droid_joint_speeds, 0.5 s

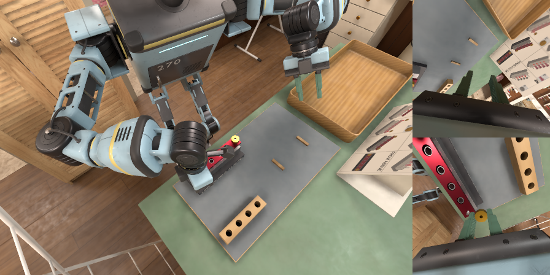R joints 116 31 -77 91 -94 101 -30, 553 -151 130, 1 0 -100, 100 -1 1, 26. L joints 126 60 -77 130 -110 90 -159, 504 254 218, 58 1 -81, 60 67 44, 38. Torso joints 363. Base. Camera 761 -201 702, -48 20 -85, 46 89 -5

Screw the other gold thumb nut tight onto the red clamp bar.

[-0.02, 0.09, 0.02, 0.27, 0.04, 0.02, -0.27, 1.00, 0.00, 0.00, 0.00, 0.00, 0.00, 0.00, 0.00, 0.65, 0.000, 0.000, 0.000, 0.000]
